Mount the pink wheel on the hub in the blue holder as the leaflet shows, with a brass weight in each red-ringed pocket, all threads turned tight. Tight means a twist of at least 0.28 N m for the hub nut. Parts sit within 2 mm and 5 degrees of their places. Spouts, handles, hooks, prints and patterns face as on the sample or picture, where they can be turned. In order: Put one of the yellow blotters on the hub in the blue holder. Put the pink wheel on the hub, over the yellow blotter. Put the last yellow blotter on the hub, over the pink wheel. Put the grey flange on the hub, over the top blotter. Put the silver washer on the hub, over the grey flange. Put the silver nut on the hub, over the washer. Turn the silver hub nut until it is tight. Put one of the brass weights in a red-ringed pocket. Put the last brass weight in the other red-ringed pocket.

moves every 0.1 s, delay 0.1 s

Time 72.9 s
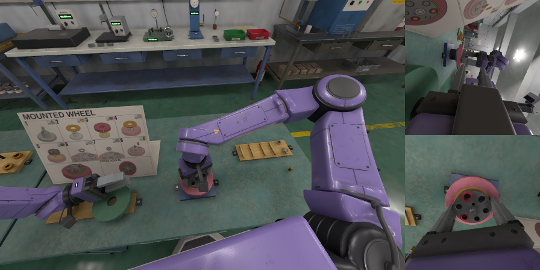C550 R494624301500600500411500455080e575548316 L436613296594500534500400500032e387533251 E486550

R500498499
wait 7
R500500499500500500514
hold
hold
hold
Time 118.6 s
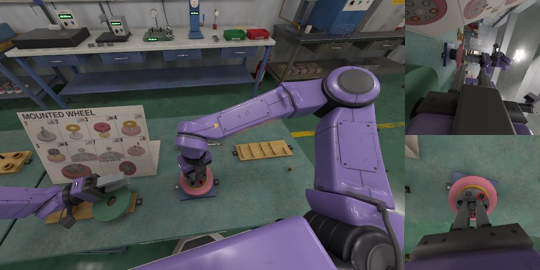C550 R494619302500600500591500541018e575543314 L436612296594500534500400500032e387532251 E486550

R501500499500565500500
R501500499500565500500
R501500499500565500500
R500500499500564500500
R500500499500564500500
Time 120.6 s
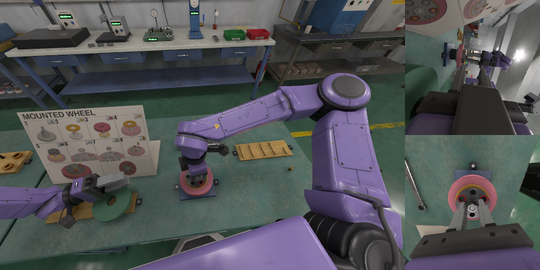C550 R494619302500600500542500409028e575547316 L436612296594500534500400500032e387533251 E486550

R500500500500438500500
R500500500500438500500
R500500500500438501500
R501500500500438500500
R501500500500438500500
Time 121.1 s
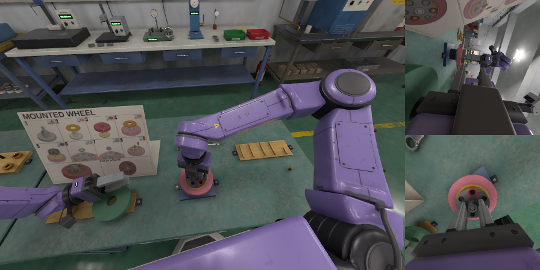C550 R494619302500600500599500486028e575545315 L436612296594500534500400500032e387533251 E486550

R500500500500438500500
R500500500500438500500
R500499500500438500500
R500499500500438500500
R500500500500438501500
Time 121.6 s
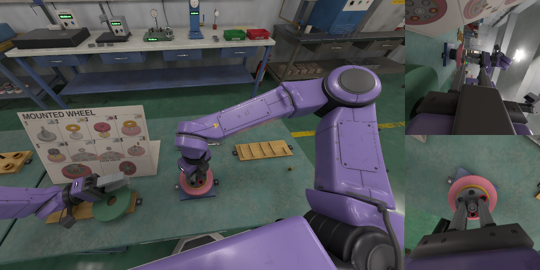C550 R494619302500600500564500576028e574542314 L436612296594500534500400500032e387533251 E486550

R500500500500438501500
R500500500500438500500
R500500500500438500500
R500500500500438500500
R500500500500438500500
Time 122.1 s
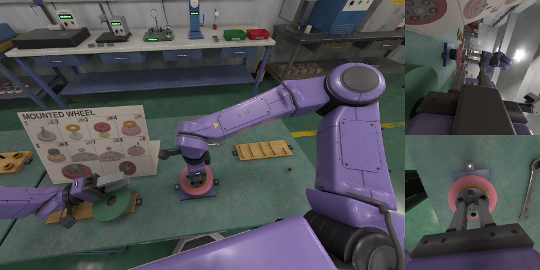C550 R494619302500600500470500595028e574541314 L436612296594500534500400500032e387532251 E486550

R501500500500438500500
R500500500500438500500
R500500500500438500500
R500500500500438500500
R500500500500438500500
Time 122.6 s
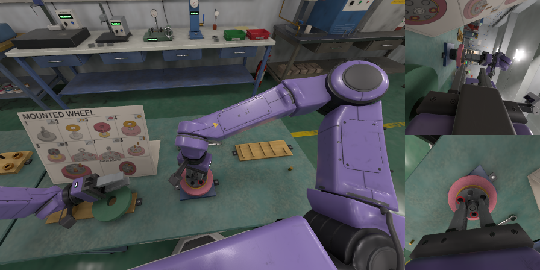C550 R494619302500600500403500525028e574540313 L436612296594500534500400500032e387533251 E486550

R500499499500438500500
R500499500500440500500
R500500500500456500500
R500500500500478500500
hold
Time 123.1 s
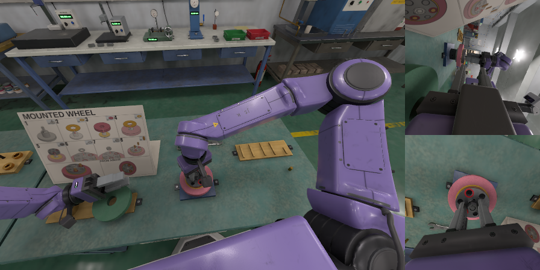C550 R494619302500600500418500442028e574539313 L436612296594500534500400500032e387533251 E486550

R500500500500499500486
hold
R500500500500502500500
R500500500500519500500
R500500500500541500495
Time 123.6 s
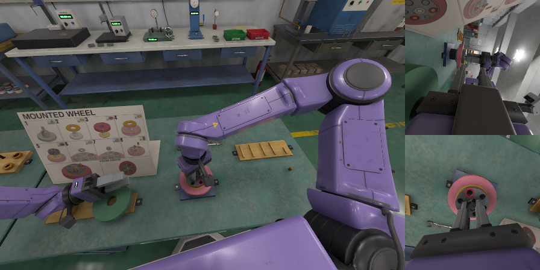C550 R494619302500600500419500442018e574539313 L436612296594500534500400500032e387533251 E486550

R500500500500558500500
R500500500500564500500
R501500500500565500500
R501500500500564500500
R501500500500564500500
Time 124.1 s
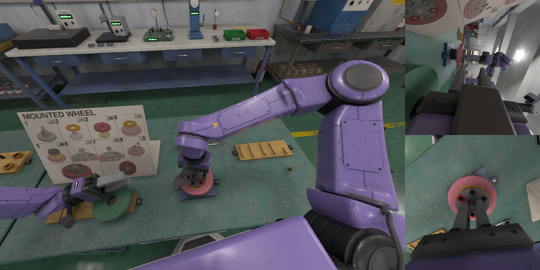C550 R494619302500600500405500531018e574540313 L436612296594500534500400500032e387532251 E486550

R501500500500564500500
R501500500500565500500
R501500500500565500500
R501500500500565500500
R501500500500564500500
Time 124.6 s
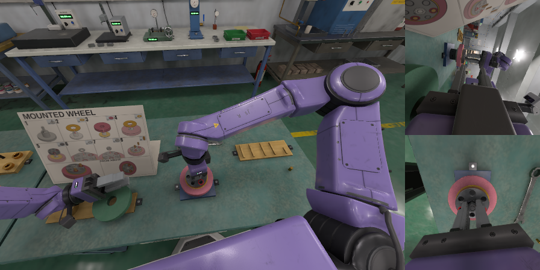C550 R494619302500600500479500598018e574541313 L436612296594500534500400500032e387532251 E486550

R501500500500564500500
R501500499500565500500
R501500499500565500500
R501500499500565500500
R501500499500564500500
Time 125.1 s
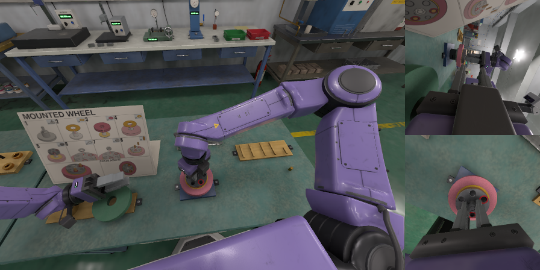C550 R494619302500600500574500567018e574542314 L436612296594500534500400500032e387532251 E486550

R501500499500564500500
R501500499500565500500
R501500499500565500500
R501500499500565500500
R501500499500564500500
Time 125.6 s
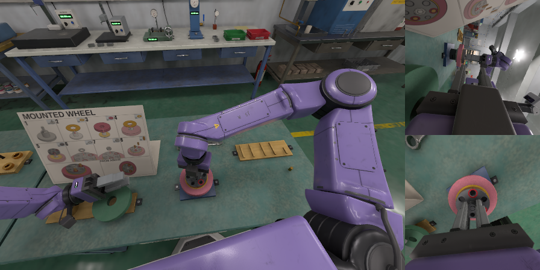C550 R494619302500600500598500479018e575544315 L436612296594500534500400500032e387532251 E486550

R500500499500564500500
R500500499500564500500
R500500499500555500500
R500500499500543500500
R500500499500526500500
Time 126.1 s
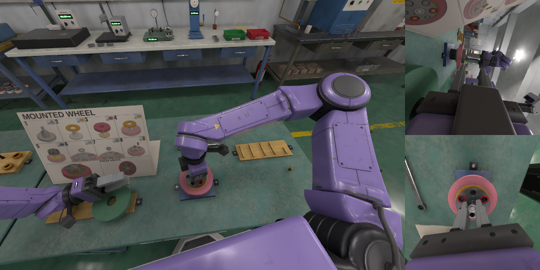C550 R494619302500600500528500404018e575547316 L436612296594500534500400500032e387532251 E486550

R500500499500512500500
hold
hold
R500500500500500500510
hold
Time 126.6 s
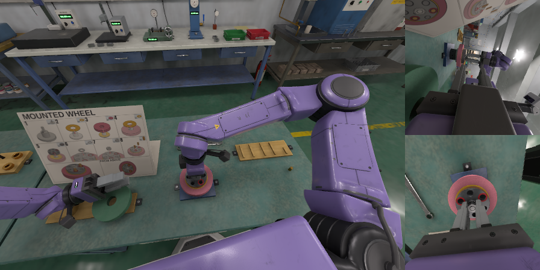C550 R494619302500600500512500401018e575548316 L436612296594500534500400500032e387532251 E486550

hold
hold
R500500500500499500500
R500500500500482500500
R500500499500460500500
R500500500500444500500
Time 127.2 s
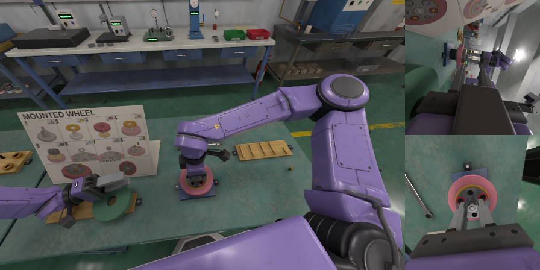C550 R494619302500600500518500402028e575548316 L436612296594500534500400500032e387533251 E486550

R501500500500439500500
R501500500500438500500
R500500500500438501500
R500500500500438501500
R500499500500438500500
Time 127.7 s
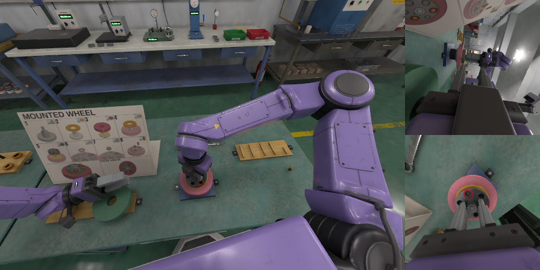C550 R494619302500600500591500458028e575545315 L436612296594500534500400500032e387533251 E486550

R500499500500438500500
R500500500500438500500
R500500500500438500500
R500500500500438500500
R500500500500438500500
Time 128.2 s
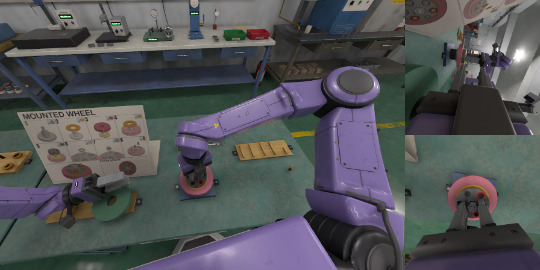C550 R494619302500600500589500545028e574543314 L436612296594500534500400500032e387533251 E486550

R500500500500438501500
R500500500500438501500
R500500500500438500500
R501500500500438500500
R500500500500438500500
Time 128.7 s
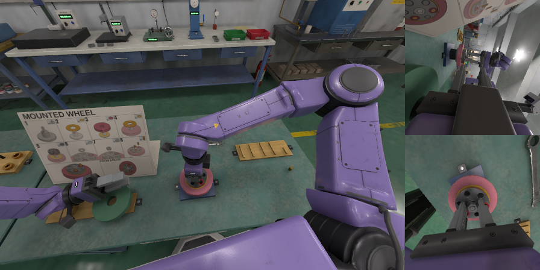C550 R494619302500600500500500600028e574541314 L436612296594500534500400500032e387533251 E486550

R500500500500438500500
R500500500500438500500
R500499500500438500500
R500499500500438500500
R500500500500438500500
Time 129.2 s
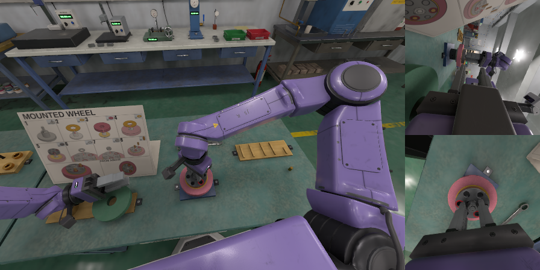C550 R494619302500600500415500553028e574540313 L436612296594500534500400500032e387533251 E486550

R500500500500438500500
R500500500500438500500
R500500500500440500500
R501500499500456500500
R501500499500478500500
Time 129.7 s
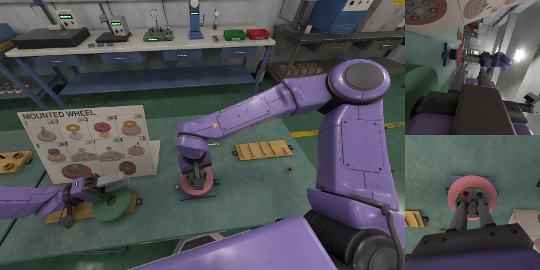C550 R494619302500600500406500466028e573539313 L436612296594500534500400500032e387533251 E486550

R500500500
R500500500500499500486
hold
hold
hold
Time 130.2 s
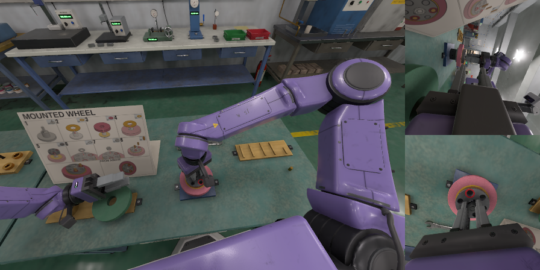C550 R494619302500600500420500440018e574539312 L436612296594500534500400500032e387532251 E486550

R500500500500502500500
R500500500500519500495
R500500500500542500500
R500500500500558500500
R500500500500563500500
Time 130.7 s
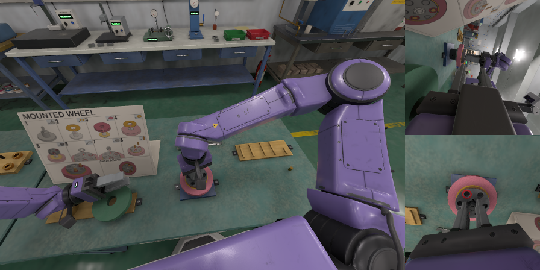C550 R494619302500600500405500470018e573539313 L436612296594500534500400500032e387532251 E486550

R500500500500564500500
R501500500500565500500
R501500500500565500500
R501500500500564500500
R501500500500564500500
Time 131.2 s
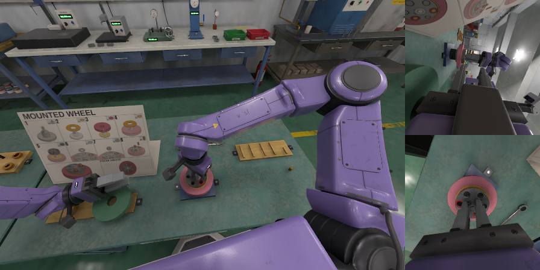C550 R494619302500600500426500567018e574540313 L436612296594500534500400500032e387532251 E486550

R501500500500565500500
R501500500500565500500
R501500500500565500500
R501500500500564500500
R501500499500564500500
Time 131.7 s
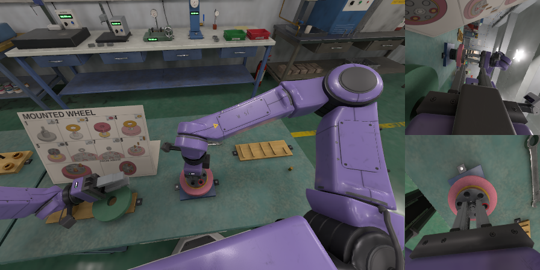C550 R494620302500600500510500599018e574542314 L436612296594500534500400500032e387532251 E486550

R501500499500564500500
R501500499500565500500
R501500499500565500500
R501500499500565500500
R501500499500564500500
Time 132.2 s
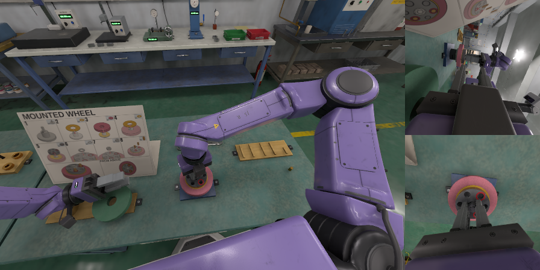C550 R494620302500600500595500531018e574543314 L436612296594500534500400500032e387532251 E486550

R501500499500564500500
R501500499500565500500
R500500499500565500500
R500500499500565500500
R500500499500563500500
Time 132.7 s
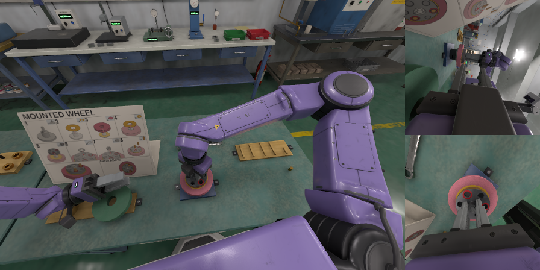C550 R494620302500600500574500433018e575546315 L436612296594500534500400500032e387532251 E486550

R500500499500555500500
R500500499500543500500
R500500499500526500500
R500500499500512500500
hold
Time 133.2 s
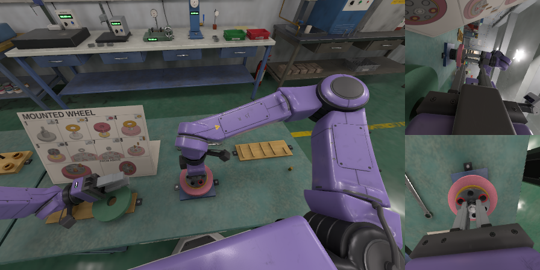C550 R494620302500600500513500401018e575548316 L436612296594500534500400500032e387532251 E486550

hold
R500500499500500500510
hold
hold
hold
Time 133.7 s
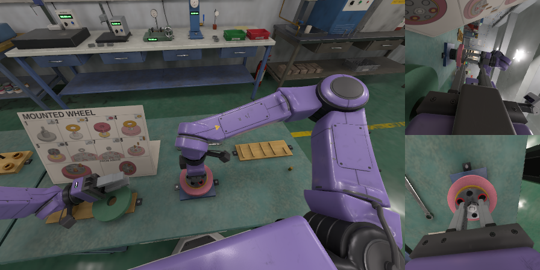C550 R494620302500600500511500401028e575548316 L436612296594500534500400500032e387533251 E486550

R500500501500498500500
R500500501500482500500
R500500500500461500500
R500500500500446500500
R500500500500441500500
R500499500500440500500
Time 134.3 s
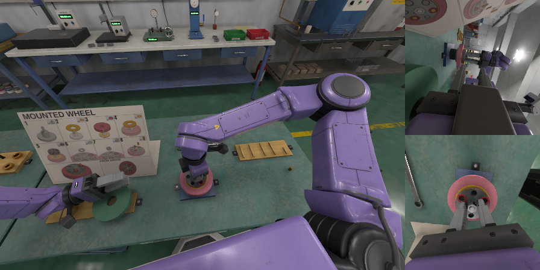C550 R494620302500600500550500413028e575547316 L436612296594500534500400500032e387532251 E486550

R500499500500440500500
R500500500500439500500
R500500500500439500500
R500500500500439500500
R500499500500440500500
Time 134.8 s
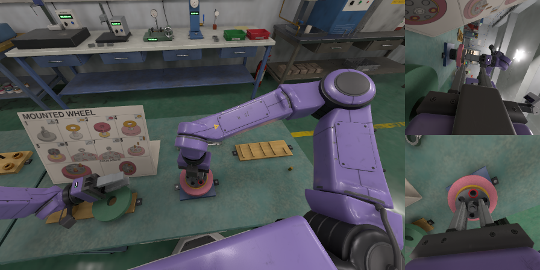C550 R494620302500600500599500483028e574544315 L436612296594500534500400500032e387533251 E486550

R501500500500440501500
R501500500500440501500
R500500500500440500500
R500500500500439500500
R500500500500439500500
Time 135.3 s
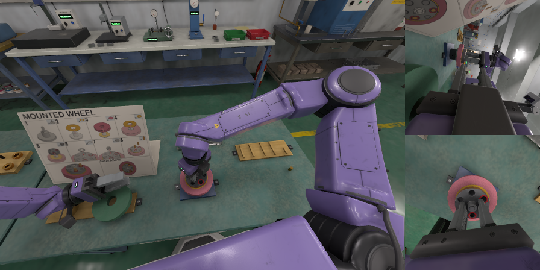C550 R494620302500600500562500579028e574542314 L436612296594500534500400500032e387533251 E486550

R500500500500441500500
R500499500500458500500
R500500500500478500500
R500500500
R500500500500499500486
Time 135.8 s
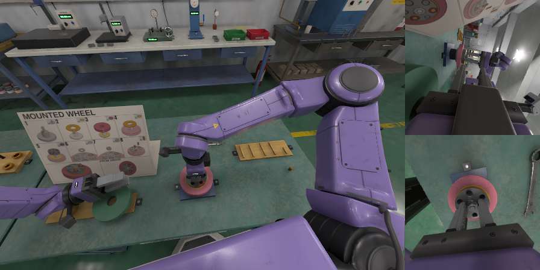C550 R494620302500600500489500599028e574541314 L436612296594500534500400500032e387533251 E486550

hold
hold
hold
R500500500500501500495
R500500500500510500500
R500500500500521500500
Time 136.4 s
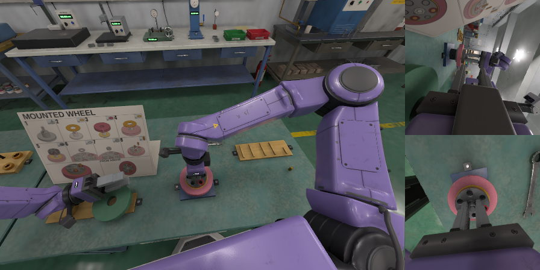C550 R494620302500600500489500599018e574541314 L436612296594500534500400500032e387533251 E486550

R500500500500529500500
R500500500500532500500
R500500500500532500500
R500500500500532500500
R500500500500532500500
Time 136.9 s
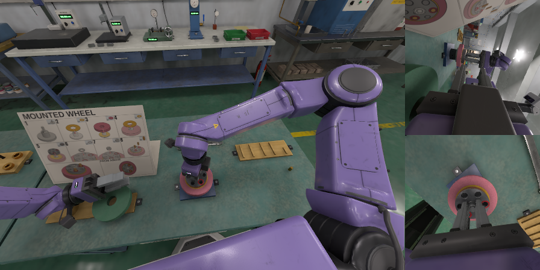C550 R494620302500600500535500593018e574542314 L436612296594500534500400500032e387533251 E486550

R500500500500532500500
R500500500500532500500
R500500500500532500500
R500500500500526500500
R500500500500519500500
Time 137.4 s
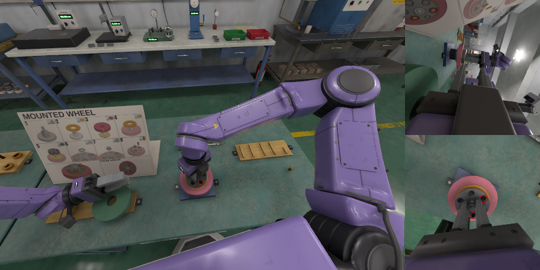C550 R494620302500600500577500564018e574543314 L436612296594500534500400500032e387533251 E486550

R500500500500513500500
R500500500500511500500
R500500500500510500500
R500500500500511500500
R500500500500517500500
